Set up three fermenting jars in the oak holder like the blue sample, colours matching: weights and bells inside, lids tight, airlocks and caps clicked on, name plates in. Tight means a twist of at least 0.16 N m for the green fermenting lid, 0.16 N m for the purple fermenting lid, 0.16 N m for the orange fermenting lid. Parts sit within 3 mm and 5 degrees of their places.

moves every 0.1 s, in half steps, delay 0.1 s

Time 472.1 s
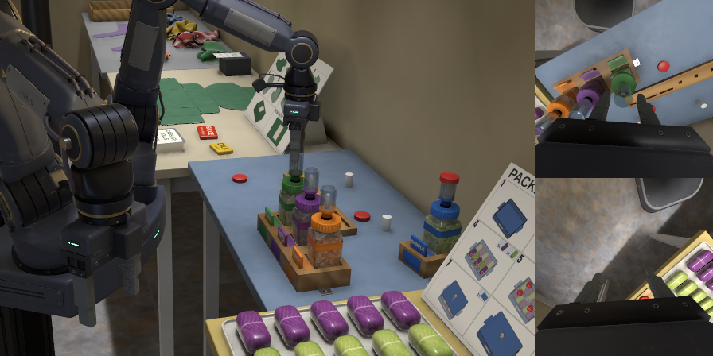C523 R454630446500600500547500588076e401551502 L520637611500600500521500598045e448548616

L503488598500496500500
L504504610500496500500
L502516609500496500500e517500536
L503520607500496500500e523504530
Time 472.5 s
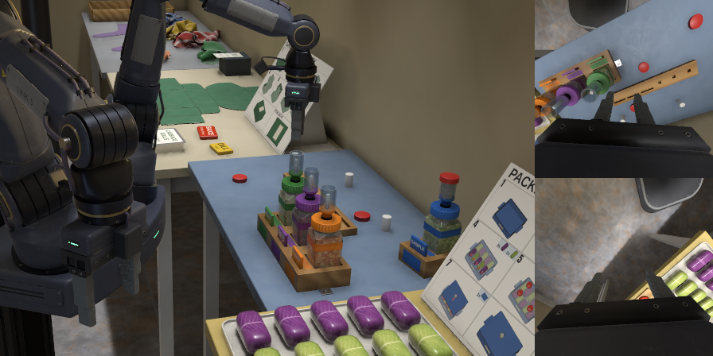C523 R454630447500600500547500588076e401551502 L521633631500600500519500598034e448546626

L502524605e527506530
L504526606500496500500
L504528606
L504530606503496499500
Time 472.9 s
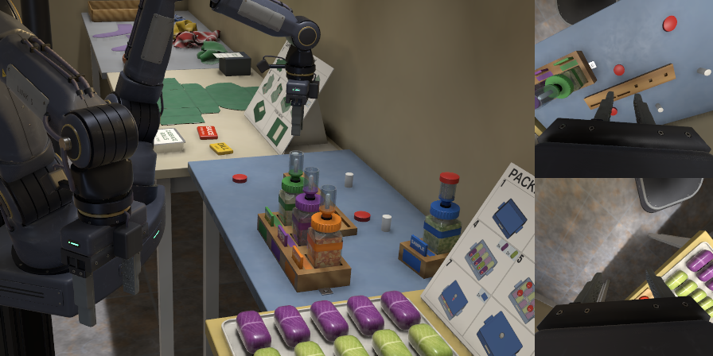C523 R454630447500600500547500588076e401551502 L522639653500600499516501599034e454548633

L503532603503496499500
L501534602501496498500
L501536602500496500500e552530529
L501538602500496500500e559536530
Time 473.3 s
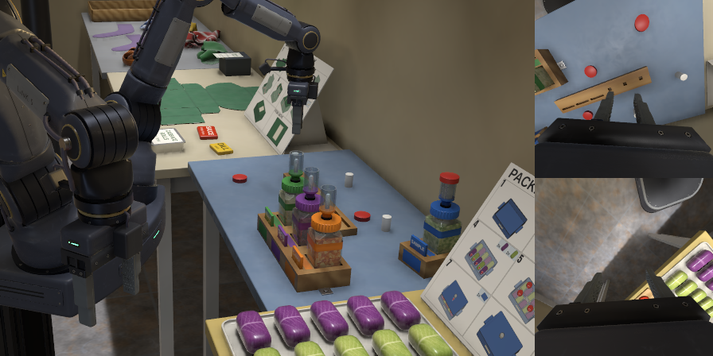C523 R454630447500600500547500588076e401551502 L524646676500600500513500599034e463552640

L504542601
L503544598501496498500
L501548598
L501552595501496498500
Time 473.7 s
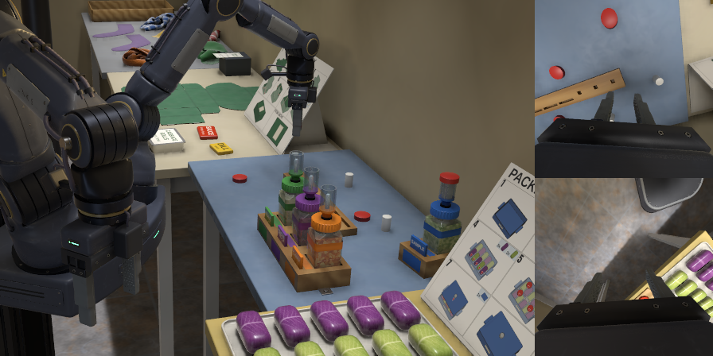C523 R454630447500600500547500588076e401551502 L525655697500600500511500599034e476560649

L502556584500496500500
L503560573500496500500
L500552547
L499538524503498499500
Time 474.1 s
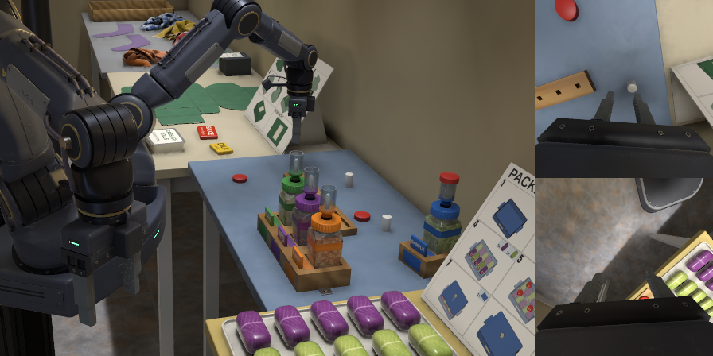C523 R454629447500600500547500588076e401551502 L526668716499600499508501600034e485572660

L499518506
hold
hold
hold
